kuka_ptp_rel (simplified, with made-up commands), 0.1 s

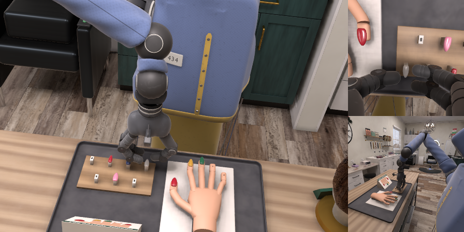R joints 136 25 -117 131 -59 28 -83, 538 -47 51, 0 -1 -100, 11 -99 1, 18, tips 0 -21 158, 15 19 160, -15 20 160. Torso joints 455. Base. Camera 1332 110 936, -74 -9 -66, -19 98 8

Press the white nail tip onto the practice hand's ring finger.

PTP_REL {A1 -0.37, A2 -0.04, A3 -0.10, A4 0.17, A5 0.06, A6 -0.52, A7 0.12}
GRIP(18.2)
